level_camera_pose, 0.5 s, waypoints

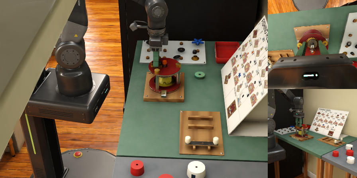R 50 914 1471, -1 100 0, 10 0 100, 43. Base. Camera 1041, -2 58 81, 100 4 0
R513729618499600500510500600043 B500500500

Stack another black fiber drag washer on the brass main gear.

R515723620500600500509500600048
